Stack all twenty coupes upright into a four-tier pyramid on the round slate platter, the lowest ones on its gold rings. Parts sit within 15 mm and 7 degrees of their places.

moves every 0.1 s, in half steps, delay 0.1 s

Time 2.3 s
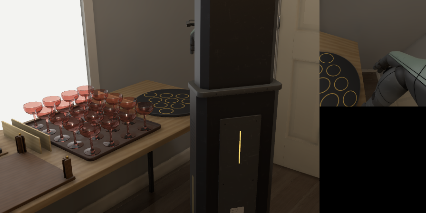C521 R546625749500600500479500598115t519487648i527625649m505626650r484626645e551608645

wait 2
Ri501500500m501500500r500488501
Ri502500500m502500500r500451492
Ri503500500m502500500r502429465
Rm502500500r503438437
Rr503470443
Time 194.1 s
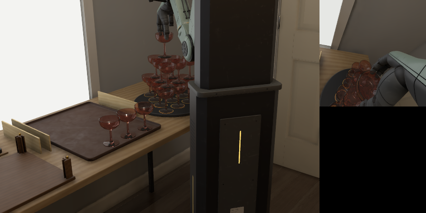C521 R507592720500600500482500598076t520507649i531602650m508601650r487551567e536588626

R556496584503502499500
R552500578
R541504563503502499500
R529508547
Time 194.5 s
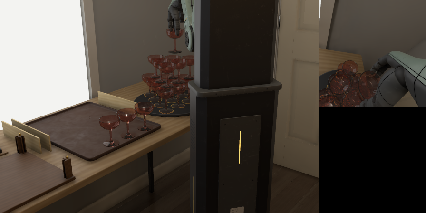C521 R520592739500600499483501598076t520507649i531602650m508601650r487551567e539582639

R518510528
R509510513
R500506504502502501500
hold
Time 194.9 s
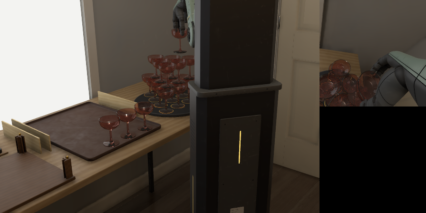C521 R525594746500600500483500599076t520507649i531602650m508601650r487551567e541580643

R498498499
hold
R501502498
R501514498
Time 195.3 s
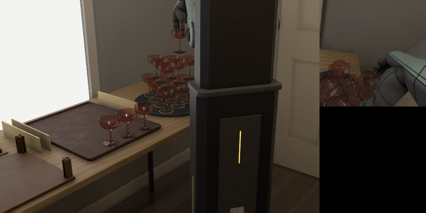C521 R525594747500600500484500599076t520507649i531602650m508601650r487551567e541580643

R501526498
R501530498
R501526498
R500518500
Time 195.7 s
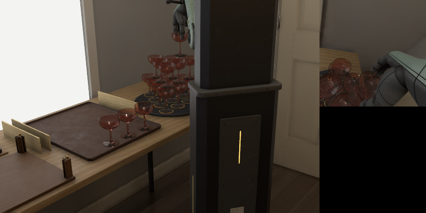C521 R525599746500600500484500599076t520507649i531602650m508601650r487551567e541581641

R500510500
R500504500
hold
hold
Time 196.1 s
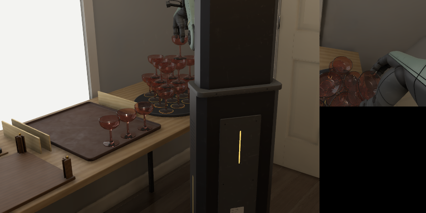C521 R525602746500600500484500599076t520507649i531602650m508601650r487551567e542582640

R500502500t500511500i500495500m500495499r500501500
Rt500504500i500498500m500498500
Rt500499500i500501500m500501500r500499500
R501500498r500499500
R501498498t500499500i500501500m500501500
R501496498t500499500i500501500m500501500
R499496497t500497500i500503500m500503500
R499496497t500494500i500508500m500508500r500499504
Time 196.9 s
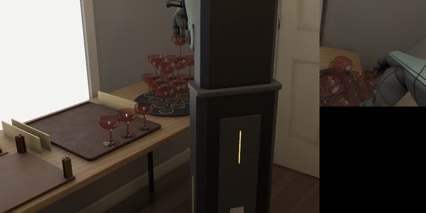C521 R525602746500600500484500599080t520504649i531604650m508603650r487550567e542582640

Rt500496500i500506500m500507500r500499506
Rt500499500r500497508
Rr500499507
Rr500500506
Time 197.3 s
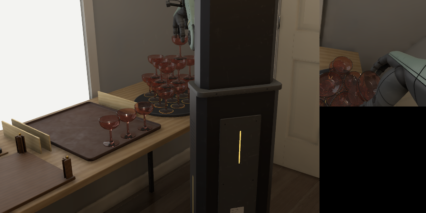C521 R525602746500600500484500599091t520500649i531610650m508610650r487549573e541582640

R500498500t500501500
R501486498
R501470498501500498500r500500501
R497448496
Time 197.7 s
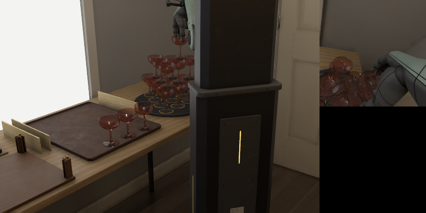C521 R525600746500600500484500599090t520501649i531610650m508611650r487549579e541582640

R492434489t500499500i500502500m500502500
R481436474t500497500i500503500m500503500
R469450452
R457470431
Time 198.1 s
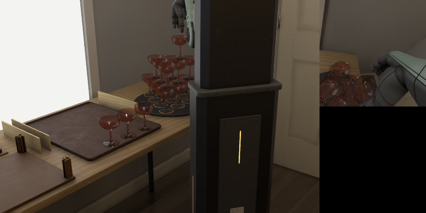C521 R523588743500600501484499599092t520500649i531612650m508612650r487549579e540580643

R446488417
R442502411
R442510411
R446522413
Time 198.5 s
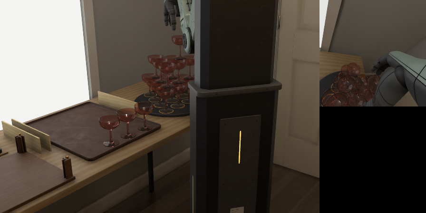C521 R512584726500600501484499599096t519498649i531613650m508613650r487549579e536584634

R447532415
R448544418
R449552421497500501500
R451554422
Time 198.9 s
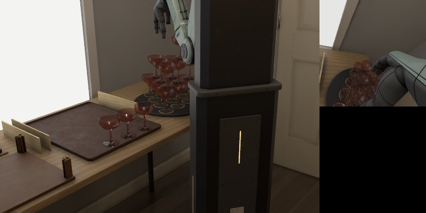C521 R499592705501600501484499599096t520498649i531613650m508613650r487549579e535591613

R451554422
R451554422
R453554422
R452554424
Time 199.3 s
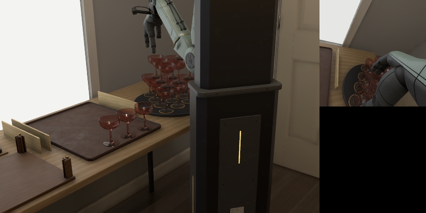C521 R490602689501600501484499599096t520498649i531613650m508613650r487549579e538594601

R450554423
R450554423
R453554422
R453554422
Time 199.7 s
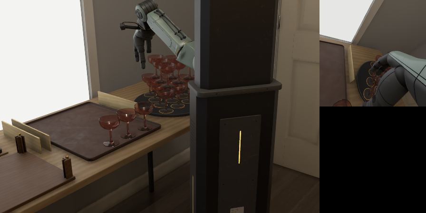C521 R479614672501600501485499599096t520498649i531613650m508613650r487549579e545595591

R451554422
R450554423
R452554424
R452552424
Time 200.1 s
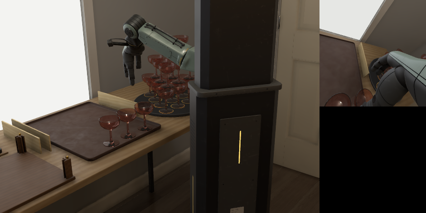C521 R468626655501600501485499599096t520498649i531613650m508613650r487549579e550595588

R450552423
R450554423
R452554424
R458552434
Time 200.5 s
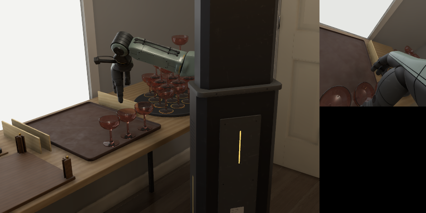C521 R457638637501600501485499599096t520498649i531613650m508613650r487549579e549595590

R467550449
R478538467
R490526484
R498512495
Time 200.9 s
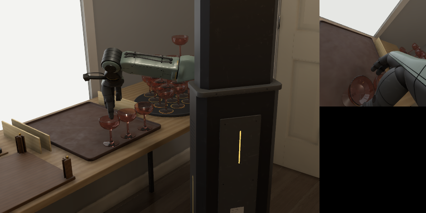C521 R450649626501600501484499599096t520498649i531613650m508613650r487549579e544595590

hold
R500500500
hold
R500502500t500502500i500499500m500498500
R500516500t500504501
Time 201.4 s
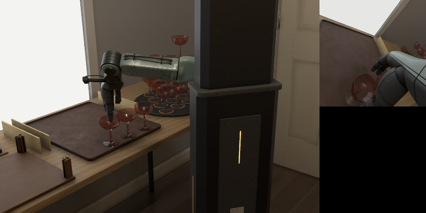C521 R449651625500600500484500599096t520498649i531613650m508613650r487549579e544595590

R499532502t500508501i499497500m500496500r500500498
R499532502t500503500i500498500m500498500r500500501
R500524500t500502500i500495500m500495500r500500501
R500514500t500501499i500496500m500495500
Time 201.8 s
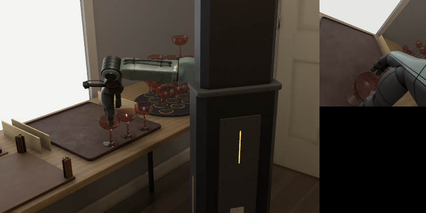C521 R449656625500600500484500599087t520504649i531611650m508610650r487549579e544595590

R500506500t500503500i500495500m500495500
R500502500i500495500m500495500
R500502500t500504500i500495500m500495500
R500502500i500501500m500495500
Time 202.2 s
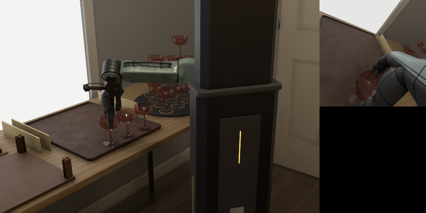C521 R449658625500600500484500599080t520506649i531606650m508605650r487549580e544595590

R500502500t499500500i500499500m500499500
R500504500t500505500i500497500m500498499r500500498
Rt500510500i499494500m500496499r500500496
Rt501513500i499494500m500494499
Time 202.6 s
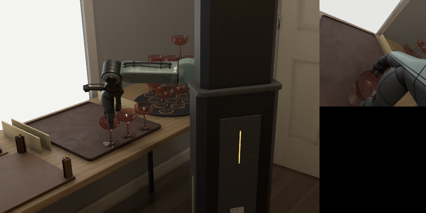C521 R449659625500600500484500599078t519506649i531604650m508603650r487549579e544595590

Rr500500496
Rt501514500i500492500m500493500r500500497
Rr500500497
Rr500500497
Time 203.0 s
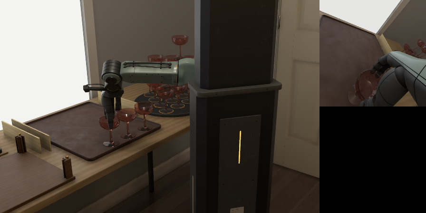C521 R449659625500600500484500599076t520508649i531603650m508602650r487549574e544595590

R500490500t500514500i499493500r500501497
R500478500
R500458500r500501497
R500438500498498499500
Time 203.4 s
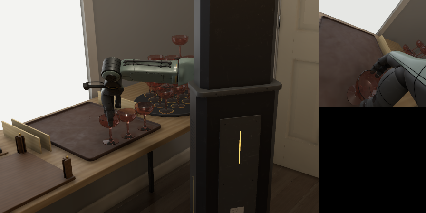C521 R449654625500600500484500599075t520508649i531603650m508602650r487550571e544595590

R500418500m500493499r500501497
R499406502500498500500
R501404507
R506408516500498500500r499501499
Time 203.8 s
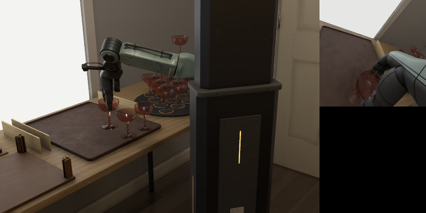C521 R449634626500600500483500599075t520507649i531603650m508602650r487551568e543595590

R513420533500496500500
R523434550
R530448567501498498500
R535460581501498498500
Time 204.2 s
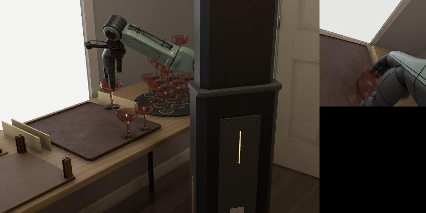C521 R453620634500600499481500598075t520507649i531603650m508601650r486551567e542595591

R539466587500498500500
R541468590502498501500
R541468592503498499500
R539468591503498499500
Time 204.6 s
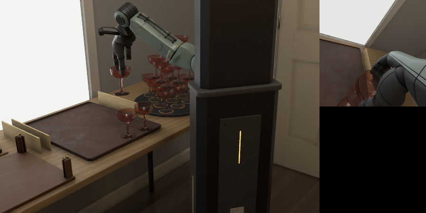C521 R461613653500600499479501598075t520507649i531603650m508601650r486552567e542595592

R539466591502498501500
R539468591502498501500
R539468591503498499500
R541468590503498499500
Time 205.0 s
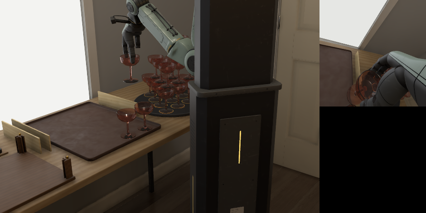C521 R470606674500600499477501597075t520507649i531603650m508601650r486552567e537594597

R540466589503498499500
R539468591501498498500
R539468591500498500500
R541470592502498501500
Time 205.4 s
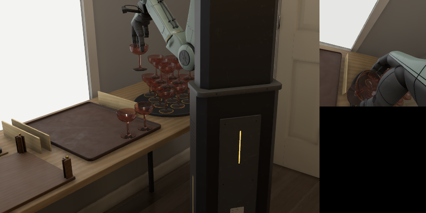C521 R479599694500600499475501597075t520507649i531603650m508601650r486552567e532592608

R541472592503498499500
R541476592503498499500
R542478593502498501500
R542482593502498501500
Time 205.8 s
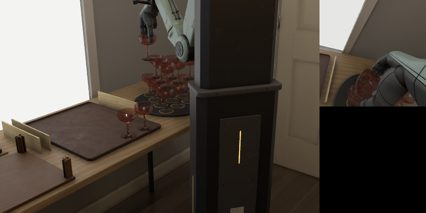C521 R489593718500600499472501596075t520507649i531603650m508601650r486552567e530586627

R542488595503498499500
R540492594503498499500
R540498589502498501500
R537504581502498501500
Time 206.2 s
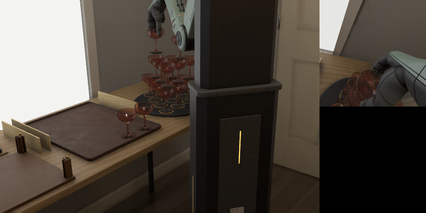C521 R497591736500600499471501596075t520507649i531603650m508601650r486552567e531581638

R530510567503498499500
R521512550503498499500
R511512527
R505510513
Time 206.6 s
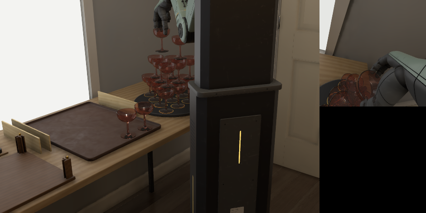C521 R503593750500600499469501595075t520507649i531603650m508601650r486552567e533576648

R500506504
hold
hold
hold
R499516497
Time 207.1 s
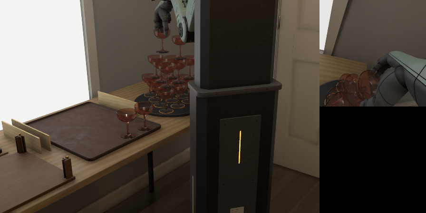C521 R504595751500600500469500595075t520507649i531603650m508601650r486552567e533576648

R499530497
R501530498
R501524498
R501518498
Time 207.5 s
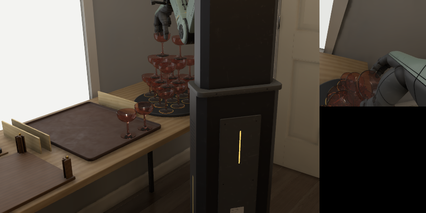C521 R504600751500600500469500595075t520507649i531603650m508601650r486552567e534577647

R500512500
hold
hold
R500502500t501510500i500495500m500495499
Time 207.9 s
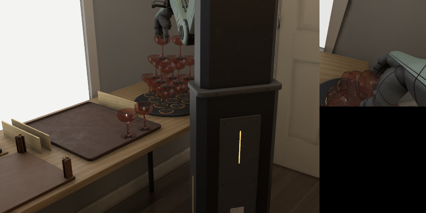C521 R504603751500600500469500595075t520507649i531603650m508601650r486552567e534578645

R500504500t500504500i500498500m500498500
R500502500t500499500i500501500m500501500
R500500500
R501500498t500499500i500501500m500501500
R501498498t500499500i500501500m500501500
R501496498t500497500i500503500m500503500
Rt500495500i500506500m500508500r500499504
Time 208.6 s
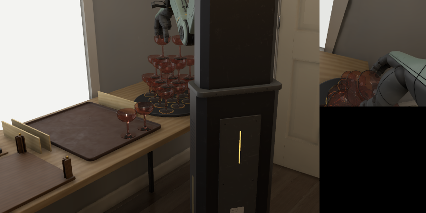C521 R504602750500600500469500595081t520505649i531605650m508604650r486552567e534578645

Rm500507500r500499506
R500498500t500498500r501499506
Rr501499507
Rt500501500r500499506
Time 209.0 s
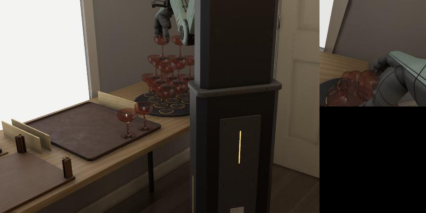C521 R504602750500600500469500595090t520501649i531610650m508611650r486550573e534578645

R500498500r500498505
R500486500r500499503
R499472497499498502500
R498450495499494502500
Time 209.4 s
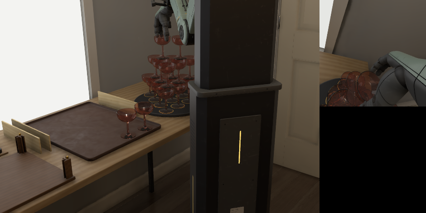C521 R504600750500600500469500595090t519502649i531611650m508611650r487548579e534578646

R496434489500488500500t500498500i500502500m500502500
R489436471500480500500t500497500i500503500m500503500
R481450447498474499500
R474472424498472499500
